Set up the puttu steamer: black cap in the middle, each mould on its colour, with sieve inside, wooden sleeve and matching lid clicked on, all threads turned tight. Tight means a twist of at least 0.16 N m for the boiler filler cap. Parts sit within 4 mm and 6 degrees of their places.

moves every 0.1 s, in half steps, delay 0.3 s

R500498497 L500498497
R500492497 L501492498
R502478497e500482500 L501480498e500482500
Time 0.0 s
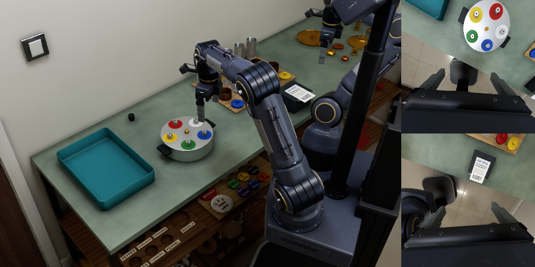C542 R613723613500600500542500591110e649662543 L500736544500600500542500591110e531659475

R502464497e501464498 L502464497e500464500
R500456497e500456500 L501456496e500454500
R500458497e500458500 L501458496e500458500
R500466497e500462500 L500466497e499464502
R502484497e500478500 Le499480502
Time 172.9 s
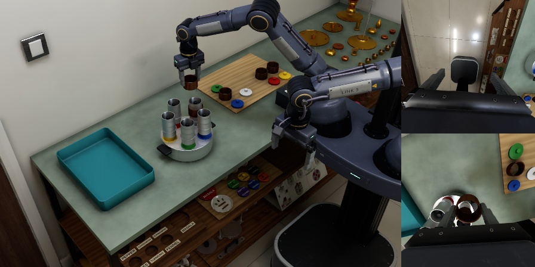C542 R480750607501600500586499551058e545661574 L559725475500600500433500575110e636648475

R469494456499500501500
R488496481
hold
hold
hold
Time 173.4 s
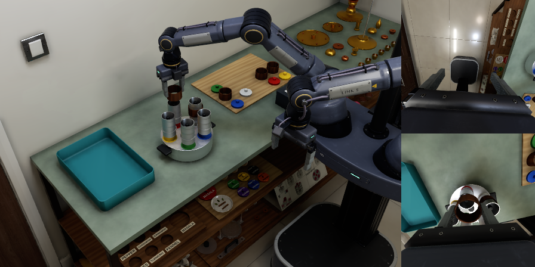C542 R466748588500600501586499552058e539668567 L559725475500600500433500575110e636648475

hold
hold
R503498503
hold
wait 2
R503516500
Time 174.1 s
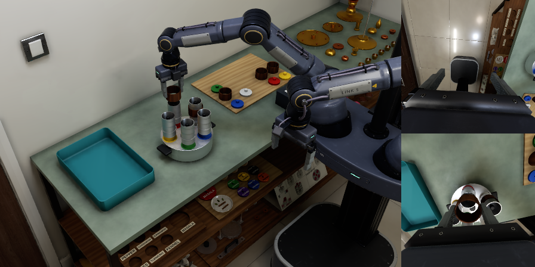C542 R466748588500600500586500552058e539668567 L559725475500600500433500575110e636648475

R503532500
R503532500
R503524500
R503528500
R503540500
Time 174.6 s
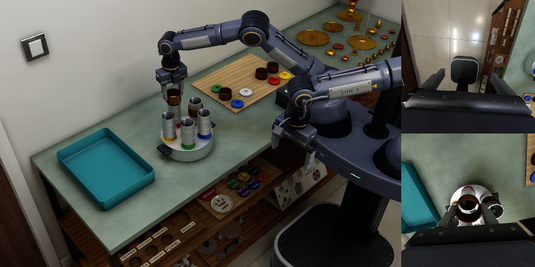C542 R466753588500600500586500552058e538669567 L559725475500600500433500575110e636648475

R503552500
R503558500
R503546500
R504530499
hold
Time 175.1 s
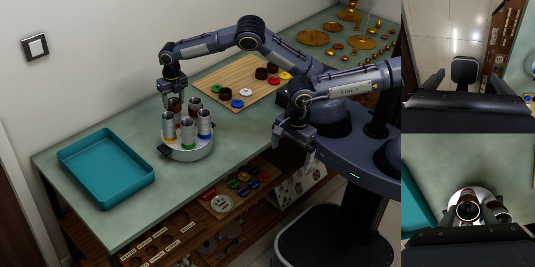C542 R466765588500600500586500552058e535673566 L559725475500600500433500575110e636648475

R503500500
hold
hold
R503500500500500500511
hold
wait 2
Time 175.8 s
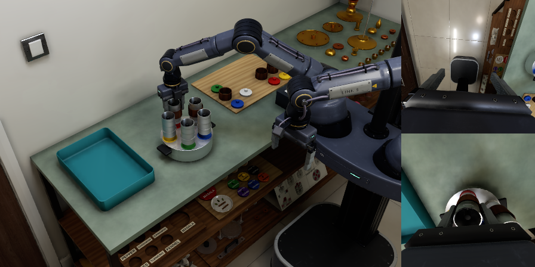C542 R466770588500600500586500552058e533676566 L559725475500600500433500575110e636648475

hold
hold
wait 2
R503466500
R503434500
R509410508e524468500
